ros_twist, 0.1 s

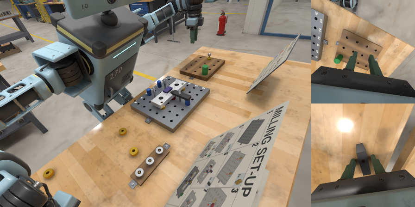R 394 -597 14, 1 1 -100, 21 -98 -1, 46. L 379 343 168, -1 0 -100, -2 100 0, 34. Base. Camera 691 -524 508, -46 60 -65, 85 50 -15

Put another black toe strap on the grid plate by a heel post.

right_twist: {linear: {x: -0.007, y: -0.006, z: 0.007}, angular: {x: 0.00, y: 0.00, z: 0.00}}
right_gripper: {position: 0.014}
left_twist: {linear: {x: 0.000, y: 0.000, z: 0.000}, angular: {x: 0.00, y: 0.00, z: 0.00}}
left_gripper: {position: 0.034}
cmd_vel: {linear: {x: 0.000, y: 0.000}, angular: {z: 0.00}}
